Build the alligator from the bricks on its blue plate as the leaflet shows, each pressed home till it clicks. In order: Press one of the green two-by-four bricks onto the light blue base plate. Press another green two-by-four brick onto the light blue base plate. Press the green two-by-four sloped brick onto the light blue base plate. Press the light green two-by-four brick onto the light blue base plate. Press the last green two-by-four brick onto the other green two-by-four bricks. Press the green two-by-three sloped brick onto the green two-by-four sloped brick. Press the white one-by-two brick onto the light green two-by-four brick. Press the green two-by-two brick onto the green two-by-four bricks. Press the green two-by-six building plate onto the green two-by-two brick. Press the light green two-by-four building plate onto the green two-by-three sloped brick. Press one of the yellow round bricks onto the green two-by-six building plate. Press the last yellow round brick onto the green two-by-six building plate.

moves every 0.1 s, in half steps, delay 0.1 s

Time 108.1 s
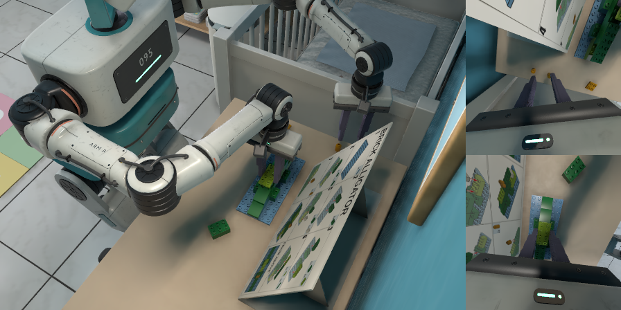C553 R512730403500600500413500549031e457660352 L568728431498600501402498521039e526656491

L523522489497534497500
L508514494499514497500
L503506499
hold
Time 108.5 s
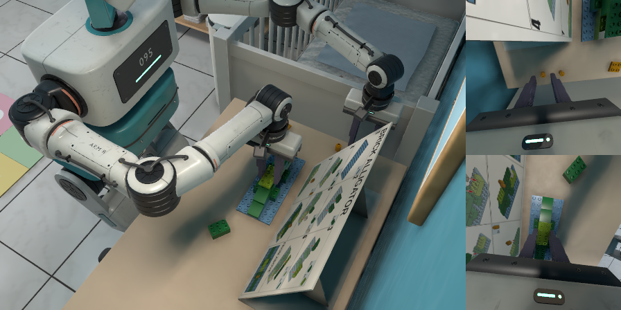C553 R512730403500600500413500549031e457660352 L574734428499600500413499550039e525661485

L500500500
hold
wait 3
R499504502
R501508503
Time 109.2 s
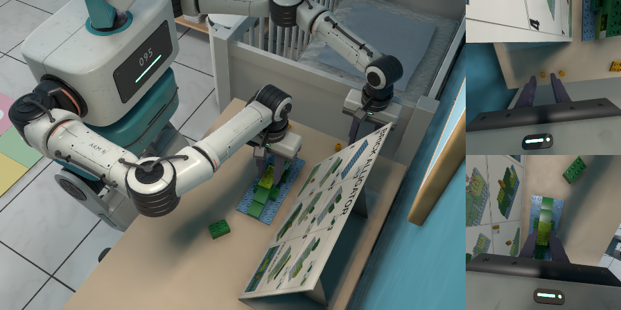C553 R512730403500600500413500549031e457660352 L574734428500600500413500549039e525661485

R501512503
R500512500
R501508503
R503502503
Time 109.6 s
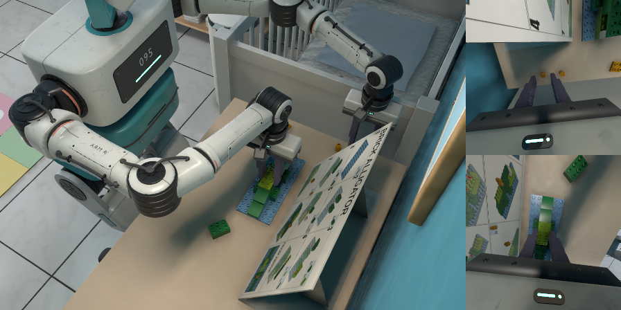C553 R512733403500600500413500549031e458661352 L574734428500600500413500549039e525661485

R501502503
hold
R500504500
R500506500
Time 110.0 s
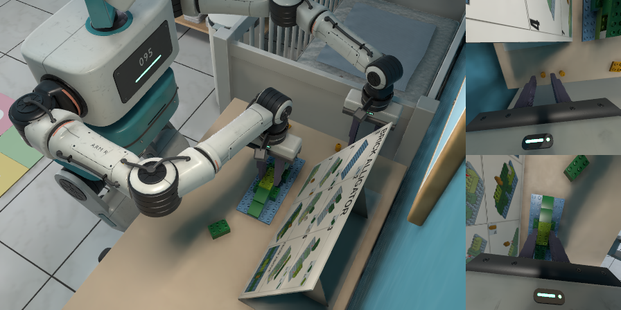C553 R512733404500600500413500549031e458662352 L574734428500600500413500549039e525661485

hold
hold
R500514500 L502518501
R500522500 L502536501
R500530500 L502542501
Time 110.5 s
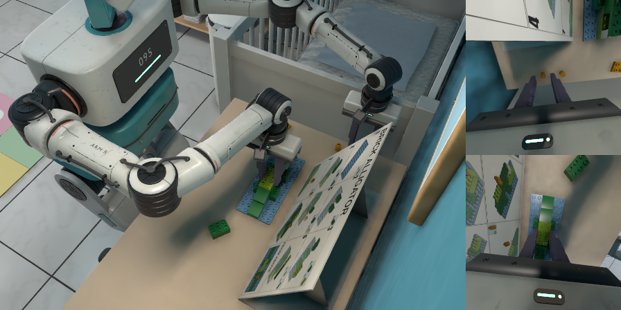C553 R512733404500600500413500549031e458662352 L574737428500600500413500549039e525663484

R500534500e499514502 L500536500e500510500
R500532500 L501524498
L503514499
hold
